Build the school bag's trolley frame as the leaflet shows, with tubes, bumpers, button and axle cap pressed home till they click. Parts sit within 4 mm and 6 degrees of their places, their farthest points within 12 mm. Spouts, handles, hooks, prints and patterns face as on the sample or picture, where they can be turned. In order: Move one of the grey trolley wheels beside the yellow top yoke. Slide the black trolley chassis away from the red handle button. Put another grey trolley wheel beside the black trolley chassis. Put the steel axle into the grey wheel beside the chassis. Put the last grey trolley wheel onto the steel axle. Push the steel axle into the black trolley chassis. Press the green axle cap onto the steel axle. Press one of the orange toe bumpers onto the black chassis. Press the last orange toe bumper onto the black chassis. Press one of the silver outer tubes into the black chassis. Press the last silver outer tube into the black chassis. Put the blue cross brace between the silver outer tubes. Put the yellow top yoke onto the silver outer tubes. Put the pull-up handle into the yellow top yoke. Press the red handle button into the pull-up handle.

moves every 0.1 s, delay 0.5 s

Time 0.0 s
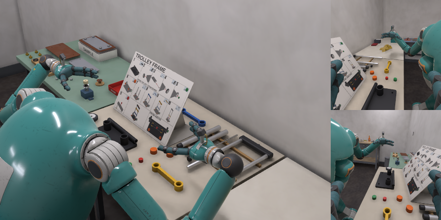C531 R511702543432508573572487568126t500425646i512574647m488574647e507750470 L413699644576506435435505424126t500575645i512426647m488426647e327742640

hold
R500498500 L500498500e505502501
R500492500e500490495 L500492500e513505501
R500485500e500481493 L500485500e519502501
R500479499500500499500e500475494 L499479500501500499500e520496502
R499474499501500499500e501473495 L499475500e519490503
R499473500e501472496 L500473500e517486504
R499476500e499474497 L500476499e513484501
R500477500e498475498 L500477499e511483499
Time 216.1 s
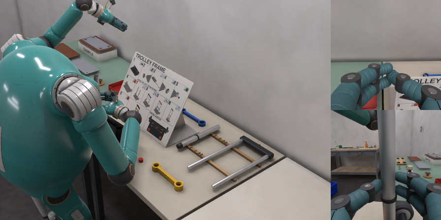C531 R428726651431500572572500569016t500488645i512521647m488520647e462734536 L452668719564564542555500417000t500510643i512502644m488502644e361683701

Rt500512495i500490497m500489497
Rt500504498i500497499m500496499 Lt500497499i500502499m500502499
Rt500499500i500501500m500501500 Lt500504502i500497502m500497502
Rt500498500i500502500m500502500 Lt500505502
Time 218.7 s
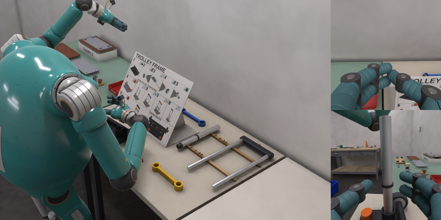C531 R436727643431500572572500569041t500471646i512529647m488528647e464733529 L452668719564564542555500417000t500511643i512501645m488501645e361683701

R521502485488509502500t500502499i500498499m500497499 Lt500497499i500502499m500502499
R525502483486510503500t500508498i500493498m500493498 Lt500504502i500497502m500497502
R526502482485510503500t500497502i500500501m500501501 Lt500505502i500496502m500496502
R526502483485510503500t500504500i500497500m500496500
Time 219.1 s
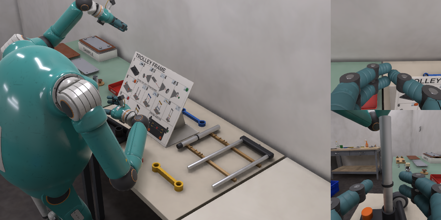C531 R436727643431501573573501569037t500472646i512527647m488527647e464733529 L452669719564564542555500417000t500511643i512501644m488501644e361683701

R526501483485511503500t500496502i500502502m500503502 Lt500499500i500501500m500501500
R526501482485511504500m500502501 Lt500492497i500505497m500505497
R527501482485511504500i500502501 Lt500488494i500509495m500509495
R529500484485511503500 Lt500490495i500508496m500508496
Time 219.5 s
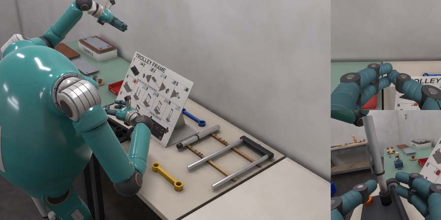C531 R446728637441513580581516557024t500479644i512521645m488520645e469730519 L452668719564564542555500417000t500511643i512501644m488501644e361683701

R532498484485511503500 Lt500497499i500502499m500502499
R535496485485510503500 Lt500505502i500497502m500497502
R539493486484510504500
R542490486484511504500
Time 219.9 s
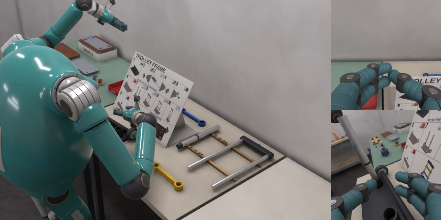C531 R458729629453530583587531538028t500477645i512522647m488522647e476724509 L452668719564564542555500417000t500510643i512501644m488501644e361683701

R544489487485511503500 Lt500499500i500501500m500501500
R545488487485510503500 Lt500493497i500505497m500505497
R546487487485510503500 Lt500488494i500509495m500509495
R547487488485511503500 Lt500490495
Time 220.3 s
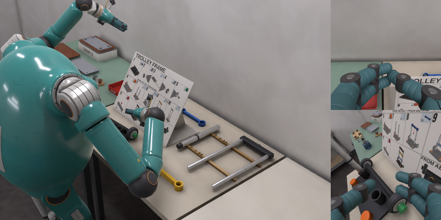C531 R472728622465547581590541516029t500476646i512523647m488522647e483718503 L452668719564564542555500417000t500511643i512501645m488501645e361683701

R546488488485511503500 Lt500497499i500502499m500502499
R546488488484510503500 Lt500504502i500497502m500497502
R545488489484510503500 Lt500505502i500496502m500496502
R544490491484510503500
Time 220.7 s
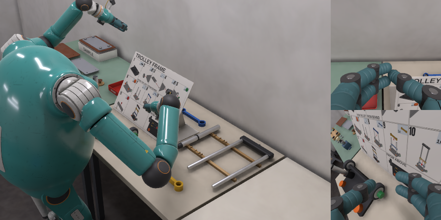C531 R493723616475564573589546491029t500476646i512523647m488522647e494708503 L452668719564564542555500417000t500511643i512501644m488501644e361683701

R540497496485510502500 Lt500499500i500500499m500500499
R535503503485511502500 Lt500492497i500505497m500505497
R529512511484511502500 Lt500488494i500509495m500509495
R524520519484510502500 Lt500490495
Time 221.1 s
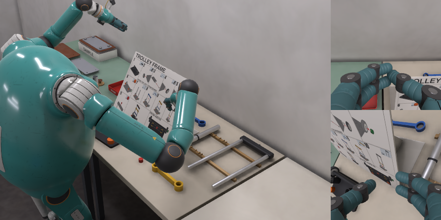C531 R513717610482579559583544466029t500476646i512523647m488522647e504695507 L452668719564564542555500417000t500511643i512501645m488501645e361683701

R518528526485510502500 Lt500497499i500502499m500502499
R514532529486510502500 Lt500505502i500497502m500497502
R510529526488509502500
R507522520490507501500
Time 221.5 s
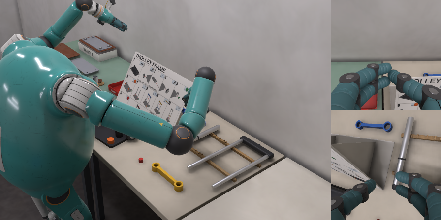C531 R530717609487590542574537444029t500476646i512523647m488522647e511686517 L452668719564564542555500417000t500510643i512501644m488501644e361683701

R504512511 Lt500499500i500501500m500501500
Lt500493497i500505497m500505497
R501500499500500499500 Lt500488495i500509496m500509496
hold
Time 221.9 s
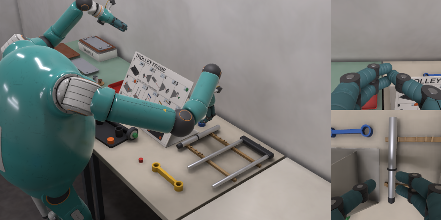C531 R538730620487596523563526426029t500476646i512523647m488522647e513684539 L452669719564565542555500417000t500511643i512501644m488501644e361683701

R500502500500500500500 Lt500497499i500502499m500502499
R499512501 Lt500504501i500497501m500497501
R498524500 Lt500505502i500496502m500496502
R498531499500499500500 Li500497501m500497501
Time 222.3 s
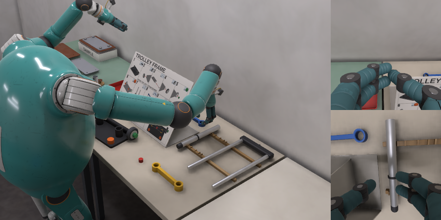C531 R540734624488598517559521422029t500476646i512523647m488522647e512683550 L452668719564564542555500417000t500511643i512501644m488501644e361683701

R498532500 Lt500499500i500500499m500500499
R499527500 Lt500492497i500505497m500505497
R499521500 Lt500487494i500509495m500509495
R500515500 Lt500490495m500508497
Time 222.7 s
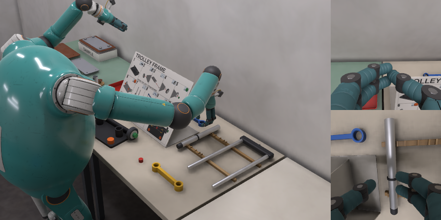C531 R540738624488598517559521422029t500476646i512523647m488522647e511684550 L452668719564564542555500417000t500511643i512501645m488501645e361683701

R499513500 Lt500497498i500502499m500502499
R499508500 Lt500505502i500497502m500497502
hold
hold
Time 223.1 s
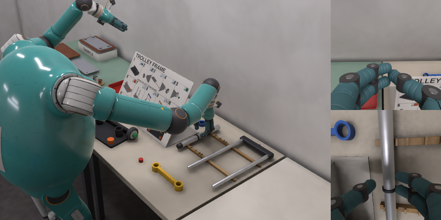C531 R539751624488598516560521422029t500476646i512523647m488522647e509690551 L452669719564564542555500417000t500510643i512501644m488501644e361683701

Lt500499500i500501500m500501500
Lt500493497i500505498m500505498
R501500500t500505500i500494500m500494500 Lt500488494i500509495m500509495
R502500500
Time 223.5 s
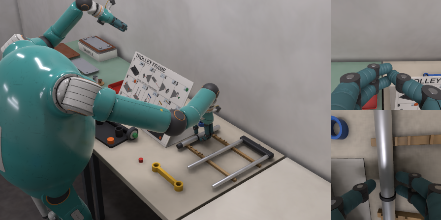C531 R539755624488598517560521422029t500476646i512523647m488522647e507692551 L452668719564564542555500417000t500511643i512501644m488501644e361683701

R502500501t500506500 Lt500497499i500502499m500502499
Rt500506500i500494500m500494500 Lt500504502i500497502m500497502
Rt500501500i500494500m500499500 Lt500505502i500496502m500496502
Rt500504499i500497499m500496499
Rt500513495i500491496m500490496 Lt500500499i500500499m500500499
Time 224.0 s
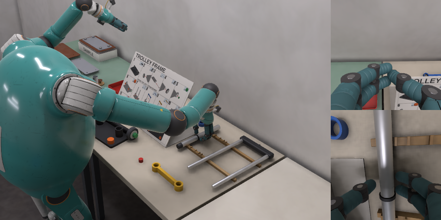C531 R539755624488598517560521422028t500477646i512522647m488522647e507692551 L452668719564564542555500417000t500510643i512502644m488502644e361683701

Rt500521491i500486494m500485494 Lt500492497i500505497m500505497
Rt500523489i500484493m500483493 Lt500488494i500509495m500509495
Ri500483493m500482493
Lt500497499i500502499m500502499
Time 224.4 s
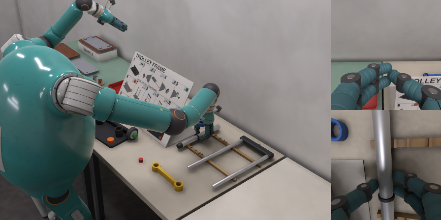C531 R539755624488598517560521422019t500481646i512517648m488517648e507692552 L452668719564564542555500417000t500512644i512500645m488500645e361683701

R501496500 Lt500505502i500497502m500497502
R501488500
R500479499
R498475497501499500500 Lt500499500i500501500m500500499
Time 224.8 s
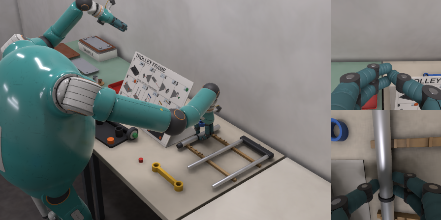C531 R539755624488598517560521422016t500483645i512516647m488516647e507692552 L452668719564564542555500417000t500510643i512501644m488501644e361683701

R494475493505497500500e507495477 Lt500493497i500505497m500505497
R490476485510494499500e507500459 Lt500488495i500509495m500509495
R487477479513491498500
R485477477515490498500 Lt500497499i500502499m500502499
